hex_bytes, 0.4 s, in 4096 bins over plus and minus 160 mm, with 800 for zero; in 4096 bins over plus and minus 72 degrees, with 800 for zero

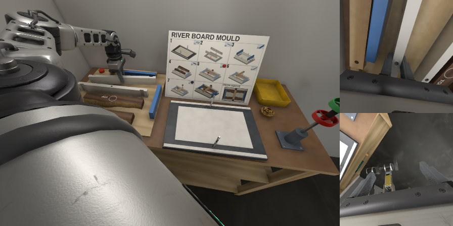R 433 227 -43, 0 100 0, 70 0 -71, 110. L -263 447 596, -1 100 0, -4 0 -100, 19. Base. Head 45 52. Camera 488, 0 79 62, 100 0 0

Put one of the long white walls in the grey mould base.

8008008008008008000007FB7F667C800800800FFF800800800800800
